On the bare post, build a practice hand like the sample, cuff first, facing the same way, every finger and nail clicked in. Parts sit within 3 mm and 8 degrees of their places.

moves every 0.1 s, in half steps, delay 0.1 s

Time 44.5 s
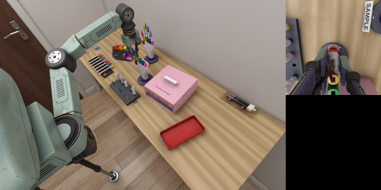C552 R466637430501600500579499562017e395594378

R503534501
R503538501
R501504502500500500500
R503502501498500501500
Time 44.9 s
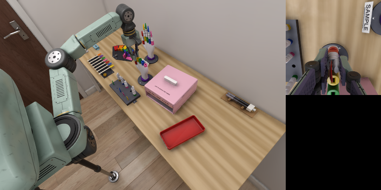C552 R466638430500600501579499562017e395594378

hold
hold
hold
hold
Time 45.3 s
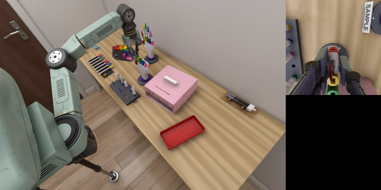C552 R467638430500600501579500562017e395594377

R502502499497500499511
hold
hold
hold
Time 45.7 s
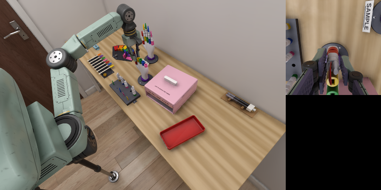C552 R467638430500600500579500562026e395594378

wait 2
R499498498
R499488498
R500470500
R501442502
